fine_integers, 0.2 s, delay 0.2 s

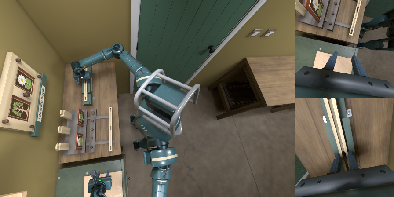R 509 -415 94, 1 0 -100, 100 0 1, 22. L 370 269 214, -1 -35 -94, -100 1 1, 44. Base. Camera 208 142 1132, -17 -32 -93, -98 14 13
50903,-41462,9385,22173,22161,199,2164,37016,26907,21374,20155,-20286,3536,4424,0,0,0

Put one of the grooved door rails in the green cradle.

50928,-41329,9092,22105,22126,150,924,37000,26902,21384,20155,-20287,3537,4424,2,-8,-1
